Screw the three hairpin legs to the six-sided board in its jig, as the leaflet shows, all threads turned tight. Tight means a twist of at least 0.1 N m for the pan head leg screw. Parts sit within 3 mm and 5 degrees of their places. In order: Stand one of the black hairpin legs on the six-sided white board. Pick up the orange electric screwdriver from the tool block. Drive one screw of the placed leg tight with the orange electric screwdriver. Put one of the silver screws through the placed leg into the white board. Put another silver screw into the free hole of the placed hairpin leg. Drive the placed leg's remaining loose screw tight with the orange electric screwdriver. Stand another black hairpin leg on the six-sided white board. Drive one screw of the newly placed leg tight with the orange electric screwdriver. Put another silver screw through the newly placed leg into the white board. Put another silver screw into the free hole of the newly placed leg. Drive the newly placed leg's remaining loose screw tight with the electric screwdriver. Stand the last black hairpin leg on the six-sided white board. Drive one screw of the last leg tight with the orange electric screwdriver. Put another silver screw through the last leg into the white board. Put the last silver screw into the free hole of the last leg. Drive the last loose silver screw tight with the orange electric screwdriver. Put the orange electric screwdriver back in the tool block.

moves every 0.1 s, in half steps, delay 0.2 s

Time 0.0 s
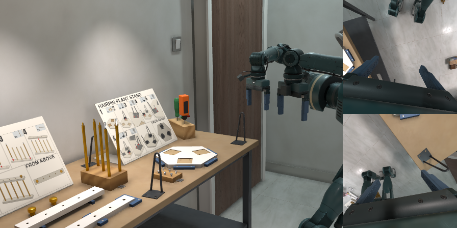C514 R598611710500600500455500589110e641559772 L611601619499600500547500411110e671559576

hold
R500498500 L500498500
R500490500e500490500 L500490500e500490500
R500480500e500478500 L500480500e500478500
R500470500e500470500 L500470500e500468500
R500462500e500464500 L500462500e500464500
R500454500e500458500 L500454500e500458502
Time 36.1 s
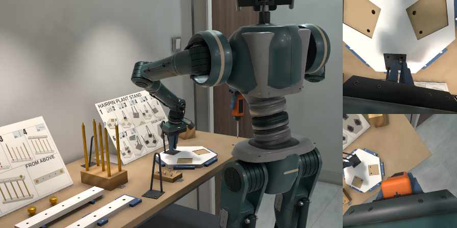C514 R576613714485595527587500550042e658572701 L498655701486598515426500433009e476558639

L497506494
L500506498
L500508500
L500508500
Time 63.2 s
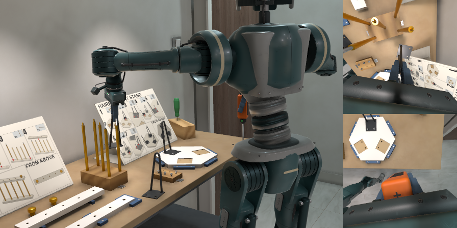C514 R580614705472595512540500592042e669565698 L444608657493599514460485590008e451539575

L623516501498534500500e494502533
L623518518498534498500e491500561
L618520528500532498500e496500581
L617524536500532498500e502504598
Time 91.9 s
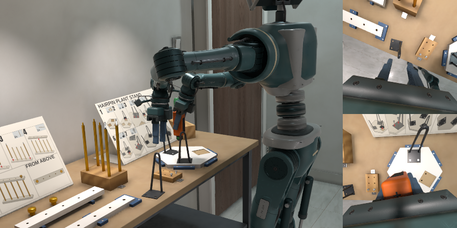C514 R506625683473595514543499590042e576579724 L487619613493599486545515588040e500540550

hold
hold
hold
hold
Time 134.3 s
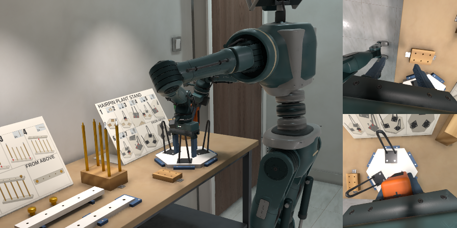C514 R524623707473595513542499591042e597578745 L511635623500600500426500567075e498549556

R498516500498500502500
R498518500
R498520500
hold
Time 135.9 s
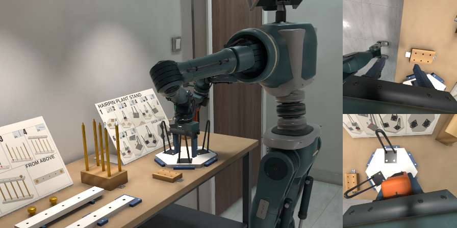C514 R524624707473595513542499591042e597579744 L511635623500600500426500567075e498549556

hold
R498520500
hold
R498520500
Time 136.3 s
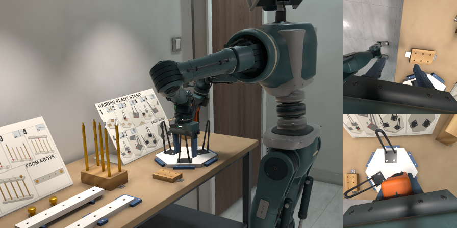C514 R524624707473595513542499591042e597579744 L511635623500600500426500567075e498549556

hold
R498520500
hold
R498520500
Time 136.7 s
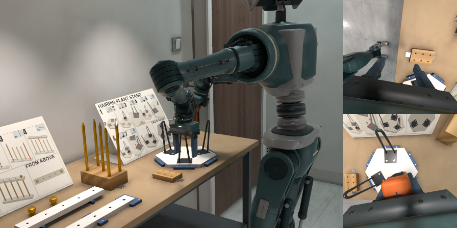C514 R524624707473595513542499591042e597579744 L511635623500600500426500567075e498549556

hold
R498518500
R500518500498502502500
hold
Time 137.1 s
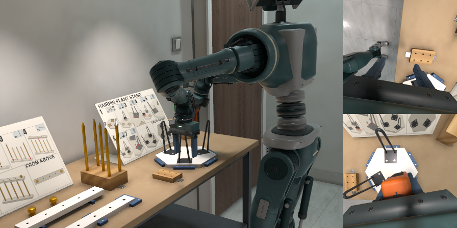C514 R524625707473595513541499591042e597579744 L511635623500600500426500567075e498549556

hold
R500518500
hold
hold
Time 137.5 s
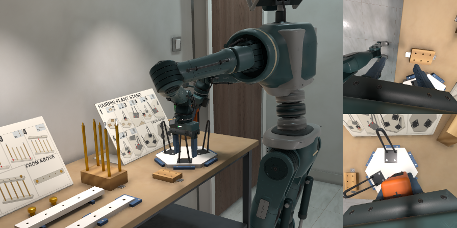C514 R524625707473595513540499592042e597579744 L511635623500600500426500567075e498549556

hold
R500510500498492502500
R500502498498480502500
R500498498498484502500
R500492498
R498482498500498500500
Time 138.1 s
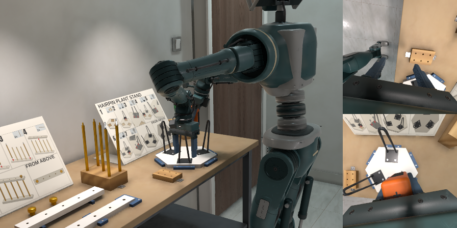C514 R524625707472595511534499594042e598578746 L511635623500600500426500567075e498549556

R498472502
R498470516500502500500
R498468534500506500500
R495468563500516500500
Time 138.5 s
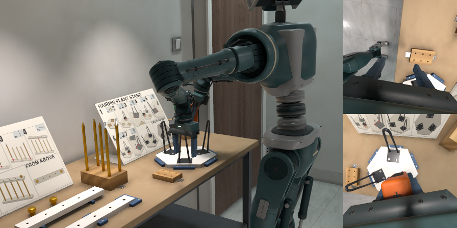C514 R524622707471595510531500595042e598576746 L511635623500600500426500567075e498549556

R491466590500526500500
R489468608500534500500
R488468616500540500500e516482514
R488468618500542500500
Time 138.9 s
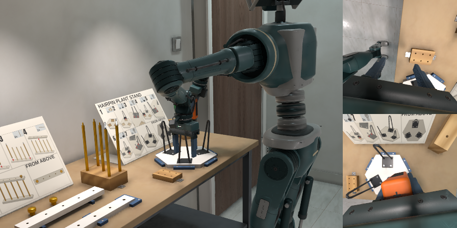C514 R522615720473595513542500591042e601572750 L511635623500600500426500567075e498549556

R490472618500542500500
R488470620502542502500
R488472618502542500500
R490474616502540500500
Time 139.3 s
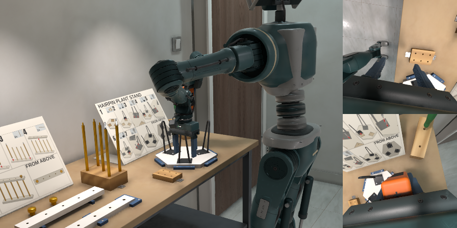C514 R520608745478595520567500574042e603567753 L511635623500600500426500567075e498549556

R489478614500538500500
R488490606500532502500
R491506592502522502500
R494522555
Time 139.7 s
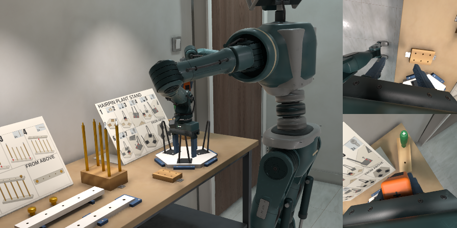C514 R518603771485596526587500550042e599561754 L511635623500600500426500567075e498549556

R496530521502502500500
R498522502
hold
R500498498
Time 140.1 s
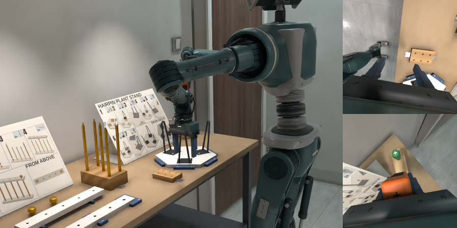C514 R517607784487595528591500541042e596560752 L511635623500600500426500567075e498549556

hold
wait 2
R500504496
R499508494
R499510494
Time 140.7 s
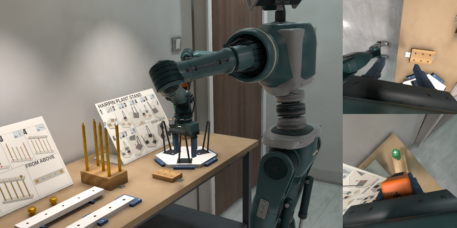C514 R517608784488595528591500541042e596561752 L511635623500600500426500567075e498549556

R500510498
R502514500
R502518500
R500526500
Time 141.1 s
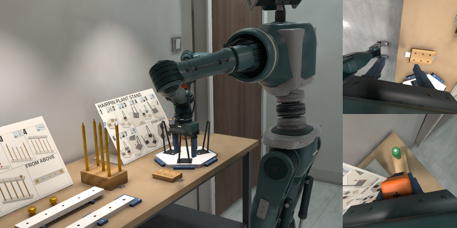C514 R516611784487595528591500541042e596562752 L511635623500600500426500567075e498549556

R500532498500498500500
R500538498
R500540500
R498538498
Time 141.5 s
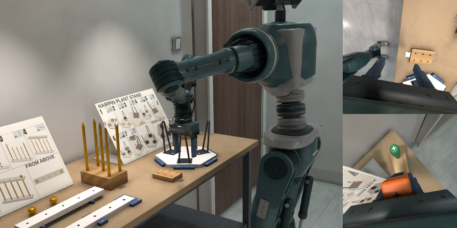C514 R517617784488595528591500541042e596564751 L511635623500600500426500567075e498549556

R498530498e495520491
R500520498
R500514498
hold
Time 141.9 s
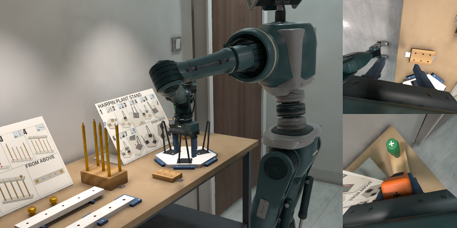C514 R517625784488595528591499541042e595568749 L511635623500600500426500567075e498549556

hold
hold
R498500498498500500533
hold
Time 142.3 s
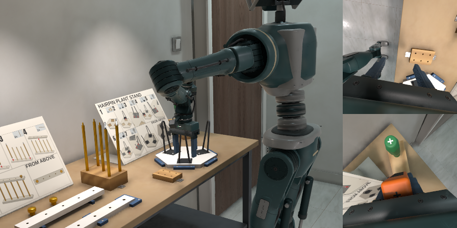C514 R517627784488595528591499542042e595569748 L511635623500600500426500567075e498549556

hold
hold
hold
hold
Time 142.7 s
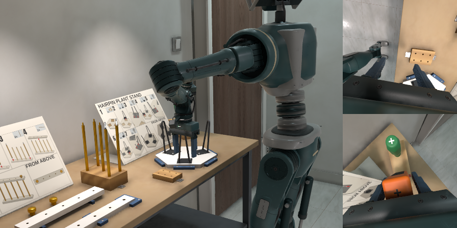C514 R516627783488595527591500542068e594569748 L511635623500600500426500567075e498549556

hold
hold
R502482500
R502458502
R500430502
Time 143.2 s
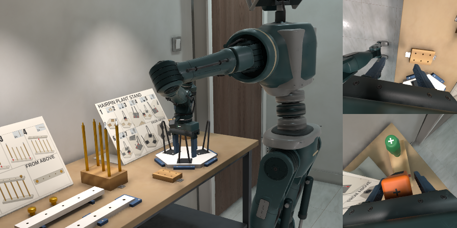C514 R517627783488595527591500542075e595569748 L511635623500600500426500567075e498549556

R502410500
R505396495
R515398490
R537426475500502500500
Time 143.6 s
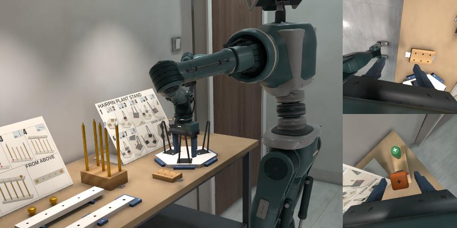C514 R517610783487595527591500542075e596563751 L511635623500600500426500567075e498549556

R556458463
R554484465500500500500
R537496475
R518502486
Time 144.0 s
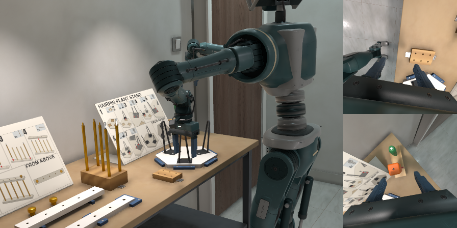C514 R525596777487595528591500541075e603558756 L511635623500600500426500567075e498549556

hold
hold
hold
hold
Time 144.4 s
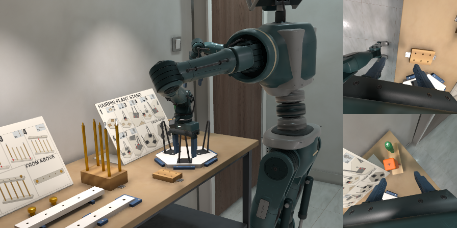C514 R529596775487595528591500542075e608559758 L511635623500600500426500567075e498549556

hold
hold
hold
hold
